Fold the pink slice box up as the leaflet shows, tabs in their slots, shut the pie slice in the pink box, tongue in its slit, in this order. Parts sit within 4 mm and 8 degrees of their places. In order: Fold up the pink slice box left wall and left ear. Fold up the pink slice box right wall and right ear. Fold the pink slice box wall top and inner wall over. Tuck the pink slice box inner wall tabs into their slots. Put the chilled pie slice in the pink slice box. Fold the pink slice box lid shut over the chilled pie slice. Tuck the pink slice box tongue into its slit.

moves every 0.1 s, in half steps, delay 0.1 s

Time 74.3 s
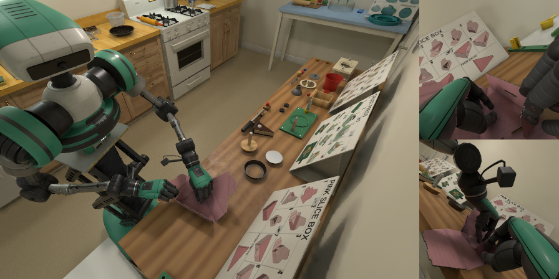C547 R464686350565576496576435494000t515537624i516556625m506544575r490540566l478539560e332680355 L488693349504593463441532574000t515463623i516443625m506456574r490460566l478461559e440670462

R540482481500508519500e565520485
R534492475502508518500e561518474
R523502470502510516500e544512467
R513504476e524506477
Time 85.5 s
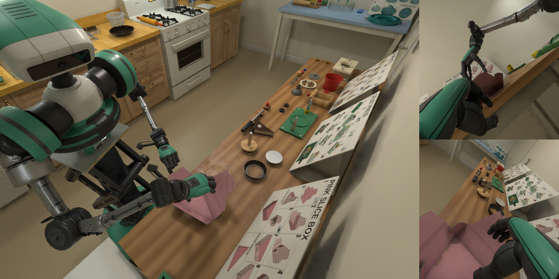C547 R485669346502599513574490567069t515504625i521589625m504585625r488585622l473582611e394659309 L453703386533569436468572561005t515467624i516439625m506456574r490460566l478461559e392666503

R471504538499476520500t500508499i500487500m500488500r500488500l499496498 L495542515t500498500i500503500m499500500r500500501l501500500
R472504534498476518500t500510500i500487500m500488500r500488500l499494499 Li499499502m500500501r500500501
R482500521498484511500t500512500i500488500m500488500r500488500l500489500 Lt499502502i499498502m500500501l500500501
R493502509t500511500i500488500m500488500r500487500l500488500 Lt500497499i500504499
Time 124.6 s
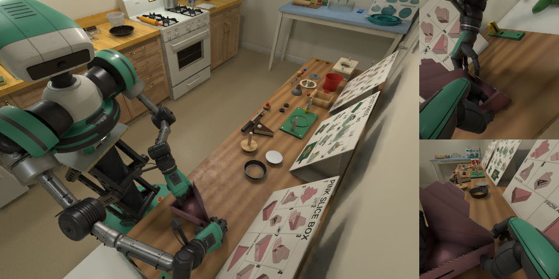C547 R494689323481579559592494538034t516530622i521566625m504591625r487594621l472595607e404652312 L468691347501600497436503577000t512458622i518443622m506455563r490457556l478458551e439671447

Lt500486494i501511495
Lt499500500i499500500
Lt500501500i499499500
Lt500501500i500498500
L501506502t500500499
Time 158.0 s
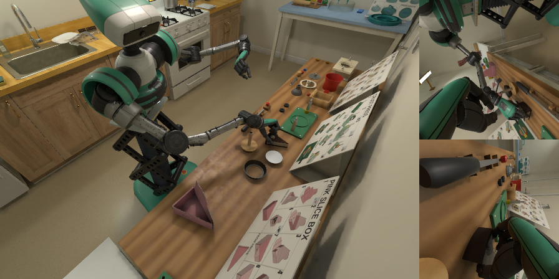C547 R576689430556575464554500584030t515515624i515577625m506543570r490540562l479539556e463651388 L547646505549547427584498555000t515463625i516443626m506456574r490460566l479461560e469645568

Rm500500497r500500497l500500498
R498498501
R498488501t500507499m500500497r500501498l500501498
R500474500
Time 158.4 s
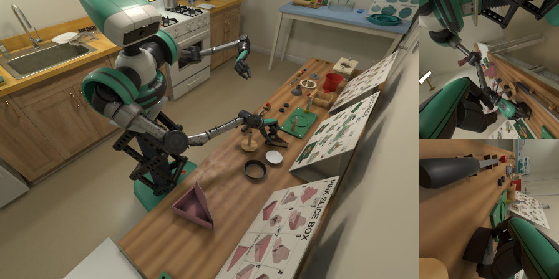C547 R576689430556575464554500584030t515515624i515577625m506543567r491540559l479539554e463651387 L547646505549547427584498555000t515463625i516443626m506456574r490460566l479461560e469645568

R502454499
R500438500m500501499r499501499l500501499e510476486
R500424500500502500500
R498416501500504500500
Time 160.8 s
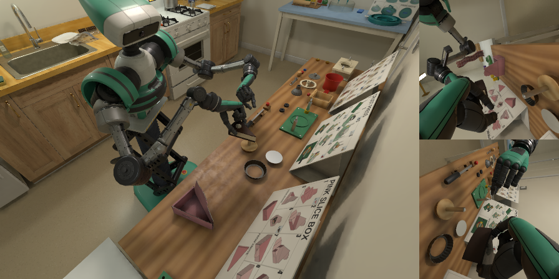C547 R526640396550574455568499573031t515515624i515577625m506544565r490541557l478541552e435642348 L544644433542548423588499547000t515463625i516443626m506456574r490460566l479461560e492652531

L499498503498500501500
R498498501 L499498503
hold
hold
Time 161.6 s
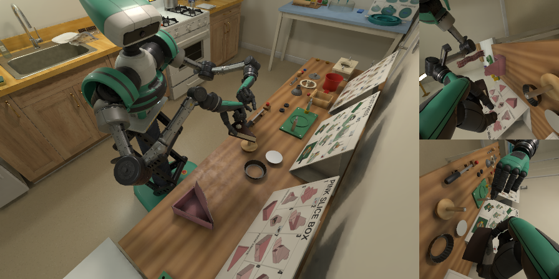C547 R527640396549574455568499573031t515515624i515577625m506544565r490541557l478541552e435642348 L544644433542548423588500547000t515463625i516443626m506456574r490460566l479461560e492652531

hold
R500500500
hold
B499499500
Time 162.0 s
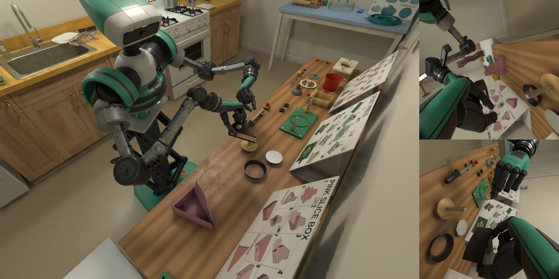C547 R527640396549574455568499573031t515515624i515577625m506544565r490541557l478541552e435642348 L544644433542548423588500547000t515463625i516443626m506456574r490460566l479461560e492652531

B497494500
B494487500
B491481500
B488475500
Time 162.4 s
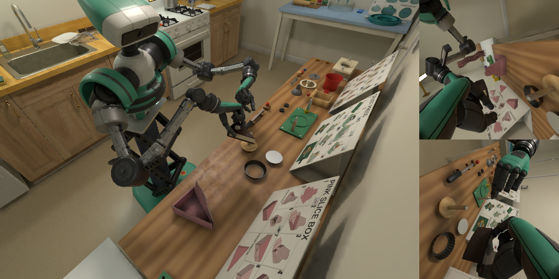C547 R524640393549574454568500573031t515515624i515577625m506544565r490541557l478541552e432642344 L541644430542547422588500547000t515463625i516443626m506456574r490460566l479461560e488652527

B485469500
B483464501
R497498499 B481460501
B479457500
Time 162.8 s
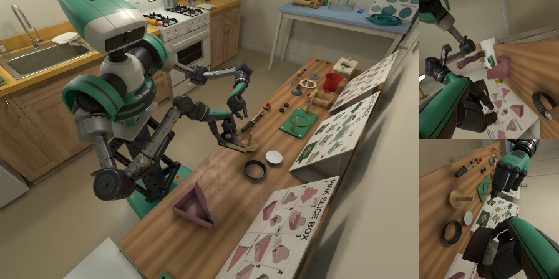C547 R513640380549574455568499573031t515515624i515577625m506544565r490541557l478541552e421642331 L530644417542547423588500547000t515463625i516443626m506456574r490460566l479461560e478652515

B478454500
B477452500
B477452500
B478453500
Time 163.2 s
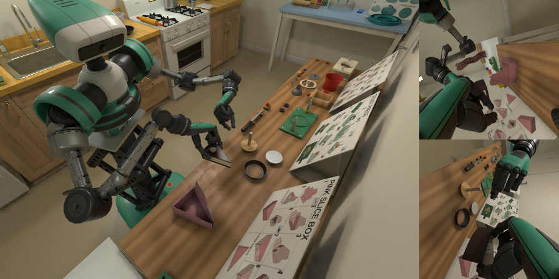C547 R498640363549574455568499573031t515515624i515577625m506544565r490541557l478541552e406642314 L515644400542548423588500547000t515463625i516443626m506456574r490460566l479461560e463652498

B479455501
B479457501
Rt501507500r500501500 B481461500
B483465500
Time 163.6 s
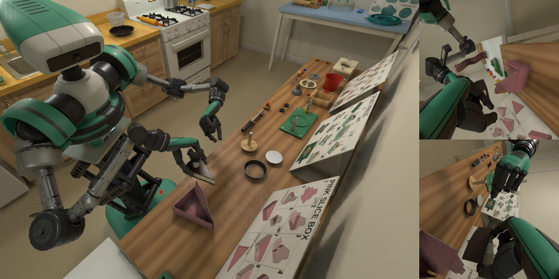C547 R485640347549574455568499573031t515515624i515577625m506544565r490542557l478541552e393642299 L502644384542548423588499548000t515463625i516443626m506456574r490460566l479461560e450652482

B485470500
B488475500
B492482500
B495489500
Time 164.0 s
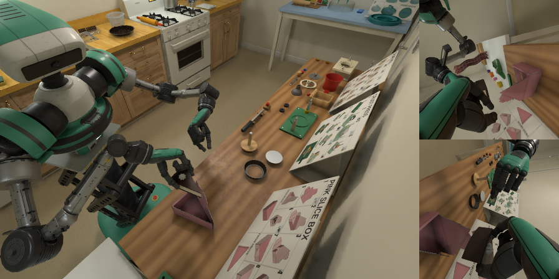C547 R476640338550574455568499573031t516515625i515577625m506544565r490542557l478541552e385642290 L493644375542548423588499548000t515463625i516443626m506456574r490460566l479461560e442652473

hold
hold
hold
hold
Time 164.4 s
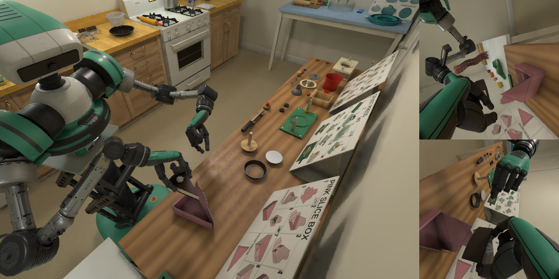C547 R476640338549574455568499573031t516515625i515577625m506544565r490542557l478541552e385642289 L493644375542547423588500548000t515463625i516443626m506456574r490460566l479461560e441652472

hold
hold
hold
hold
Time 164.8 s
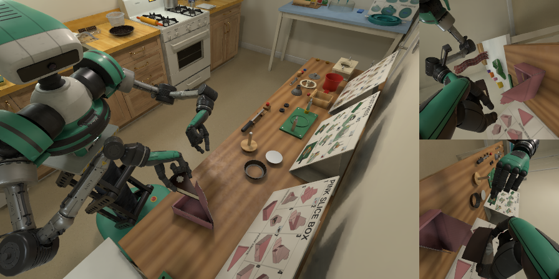C547 R476640337549574455568499573031t516515625i515577625m506544565r490542557l478541552e385642289 L493644374542548423588500548000t515463625i516443626m506456574r490460566l479461560e441652472

R501530502
R500562500
R498576501
R499574503
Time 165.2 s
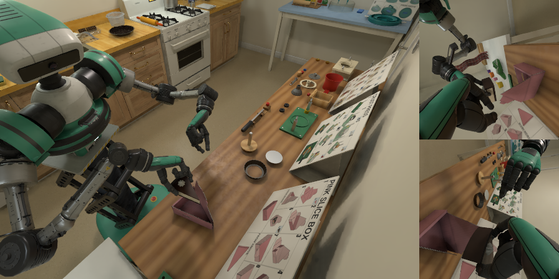C547 R476651337549575455568499573031t516515625i515577625m506544565r490542557l478541552e380645289 L493644374542548423588500548000t515463625i516443626m506456574r490460566l479461560e441652472

R501574504
R503574503
R504574505t499507499
R502570506
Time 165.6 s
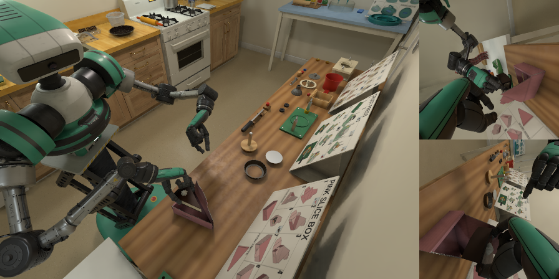C547 R477667338549574455568499573031t516515625i515577625m506544565r490542557l478541552e375651290 L493644374542548423588500548000t515463625i516443626m506456574r490460566l479461560e441652472

R501544504
hold
hold
hold
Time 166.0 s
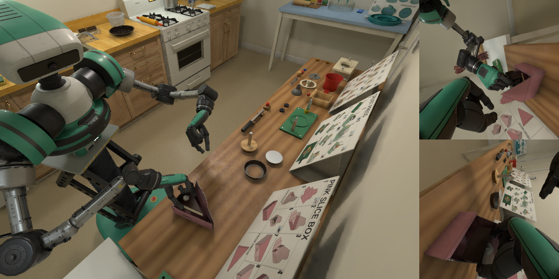C547 R477673339549574455568499573030t516515625i515577625m506544565r490542557l478541552e374653291 L493644374542548423588500548000t515463625i516443626m506456574r490460566l479461560e441652472

hold
hold
R497496499
hold
R498498501
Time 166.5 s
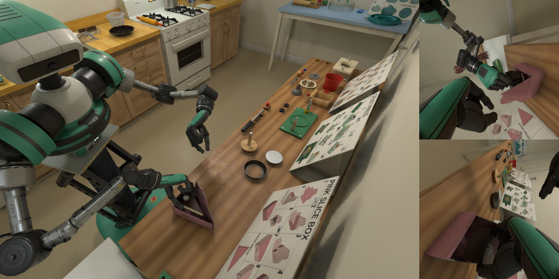C547 R477672338549574455568499573030t516515625i515577625m506544565r490542557l478541552e374652290 L493644374542548423588500548000t515463625i516443626m506456574r490460566l479461560e441652472

hold
hold
R507514508 Lt500505500i500495500
R511528513 Lt500511500i499489500
R508532512 Lt500516500i499485500
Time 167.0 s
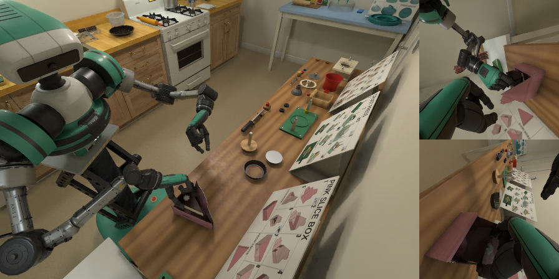C547 R478675340549574455568499573030t515515624i515577625m506544565r490542557l478541552e375654292 L493644374542548423588500548006t515468625i516438626m506456574r490460566l479461560e441652472

R505530507 L499500496t500513500i499487500
R501530504 L486508473t500508500
R498528501 L476514449
R497528499 L469518437
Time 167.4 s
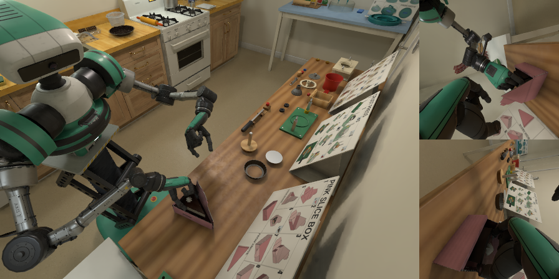C547 R479682341549574455568499573030t515515624i515577625m506544565r490542557l478541552e374656294 L491646369542548423588500548025t515481625i515425626m506456574r490460566l479461560e441653470

R497526499 L469518437
R498522501 L470520439
R498520501 L471518442
R498520501 L481510464
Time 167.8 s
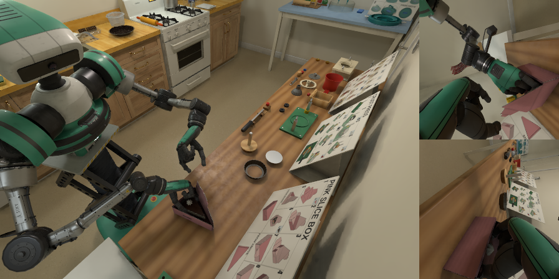C547 R479687341549574455568500573030t514516624i515577625m506544565r490542557l478541552e373658294 L484650356542548423588500548026t515481625i515425626m506456574r490460566l479461560e441656462

R500514500 L493502487
hold
hold
hold
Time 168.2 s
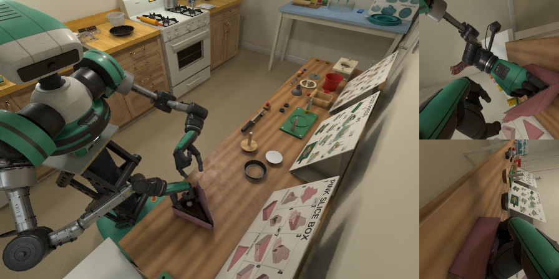C547 R479688341549574455568499573030t515515624i515576625m506544565r490542557l478541552e372658294 L484651354542548423588500548026t515481625i515425626m506456574r490460566l479461560e440656462

hold
L513512483501500502500
L524522466499500503500
R500504500 L529526456497500503500
L528524458499500503500
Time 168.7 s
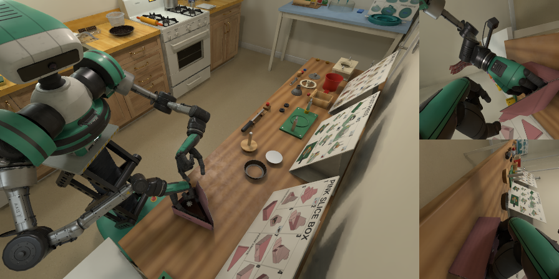C547 R479688341549574455568499573030t515515624i515576625m506544565r490542557l478541552e372658294 L487654349541548422588501548026t515481625i515425626m506456574r490460566l479461560e441655455

L522520467
L513514478500500500500
L507508489
hold
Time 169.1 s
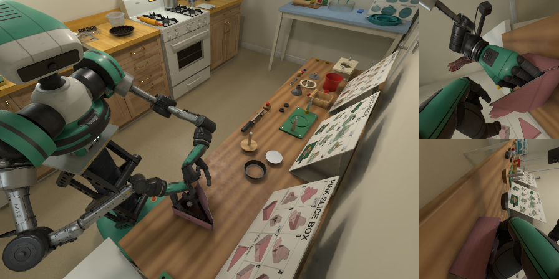C547 R479689341550575455568499573030t515515624i515576625m506544565r490542557l478541552e372658294 L491658343540548422588502547026t515481625i515425626m506456574r490460566l479461560e442654450

hold
hold
Lt500493500i500506500
hold
Lt500494500i500506500
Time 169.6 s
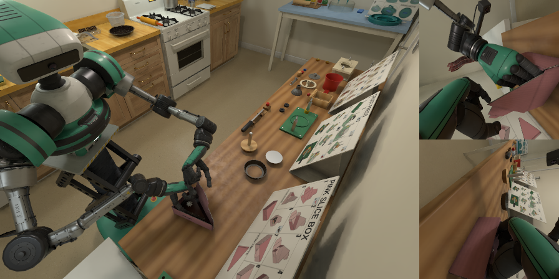C547 R479689341550575455568499573030t515515624i515576625m506544565r490542557l478541552e372658294 L491658343541548422588502547021t515478625i515428626m506456574r490460566l479461560e442654450

Lt500495500i500506500
Rt502507499 Lt500495500i500506500
Lt500495500i501506500
Lt500495500i501506500
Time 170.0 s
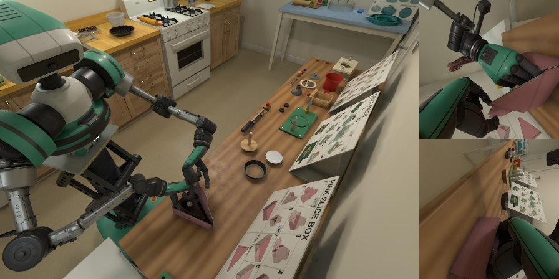C547 R479689341550575455568499573030t515515624i515576625m506544565r490542557l478541552e372658294 L491658343541548422588502547010t515471625i515435626m506456574r490460566l479461560e442654450

Lt500495500i501506500
Lt499495500i500506500
Lt499495500i500506500
Lt500495500i501506500
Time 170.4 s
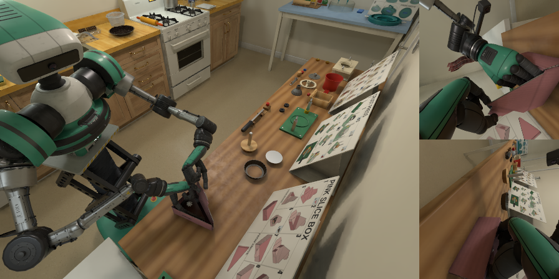C547 R479689341550575455568499573030t515515624i515576625m506544565r490542557l478541552e372658294 L491658343541548422588502547001t515465625i516443626m506456574r490460566l479461560e442654450

Lt500494499i501506499
Lt500494500
Lt501493498i501509497
Lt503480492i504521491m500500497r500500497l500500498
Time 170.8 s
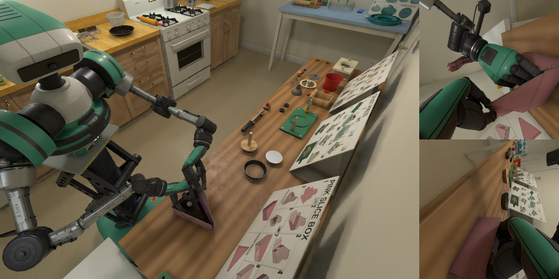C547 R479689341550575455568499573030t515515624i515576625m506544565r490542557l478541552e372658294 L491658343541548422588502547000t515461625i517447626m506456574r490460566l479461560e442654450

Lt504470484i507533482l501500497
Lt504467482i507534480m500500497r500500497
Li507535480m500500497r500500497l501499497
L500502500i507534480m500500497r500500497
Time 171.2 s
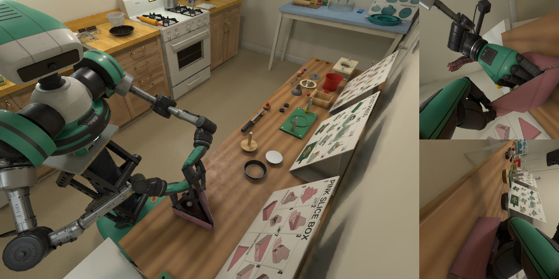C547 R479689341550575455568499573030t515515624i515576625m506544565r490542557l478541552e372658294 L491658343541548422588502547000t515459624i517449625m506456571r490460563l479461557e442654450

L500504500m500500497r500500497l500500498
L500506500t505467482m500500497r500500497l500500498
hold
Lm500500497r500499498l500499498
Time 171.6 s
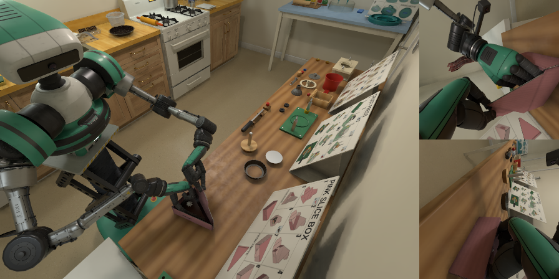C547 R479689341549575455568499573030t515515624i515576625m506544565r490542557l478541552e372658294 L491658342541548422588502547000t514459624i517449626m506456566r490460559l479460553e442654450

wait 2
Rt500504500i500496500 Lm500499498r499499499l500499499
Rt500501500i500499500
Rt500499500i500501500
Rt500498500i500502500 Lr500499499
R498500501
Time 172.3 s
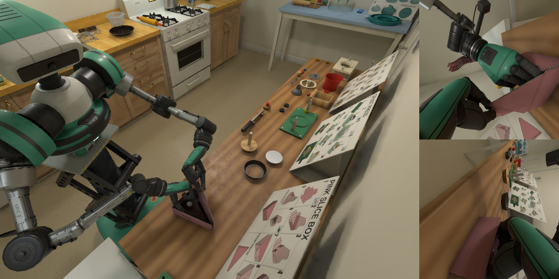C547 R479689341549575455568499573031t515515624i514577625m506544565r490542557l478541552e372658294 L491658342541548422588502547000t514459624i517449626m506455563r490458557l478458552e442654449

R495496504
R492490507i501501500
R491486510
R491486510500500500500
